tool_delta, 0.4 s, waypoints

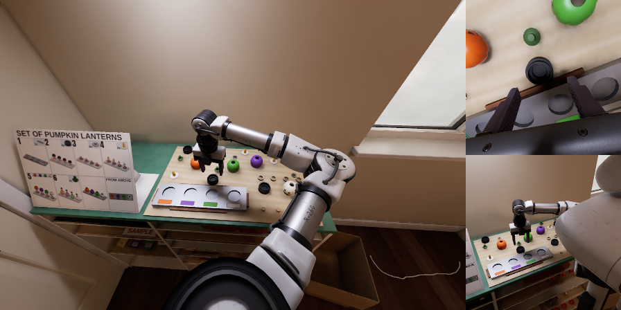R -84 482 425, 1 100 0, 97 0 -24, 66. Base. Camera 1449, 0 68 73, 100 0 0

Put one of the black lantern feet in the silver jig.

R505493553500500501500 B500500500
